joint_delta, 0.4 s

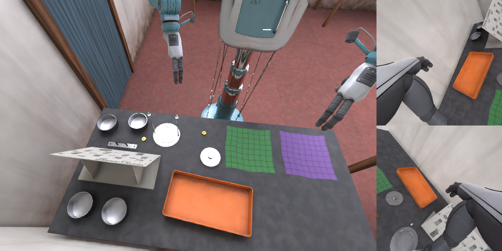R joints 49 61 -44 105 63 -68 17, 494 -312 475, 0 0 -100, 95 32 0, 96, tips 15 -36 106, 21 129 107, 4 130 108. L joints 99 25 -97 52 98 -55 0, 653 184 565, 0 0 -100, -89 45 0, 96, tips 15 36 106, 21 -130 107, 4 -131 108. Torso joints 606. Base. Camera 1036 -152 965, -50 -10 -86, -22 98 2

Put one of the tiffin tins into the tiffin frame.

R500499500499500500500500t500500501i500500500m500500500 L499499500497501499498500t500500500i500500501m500500499 B503374516
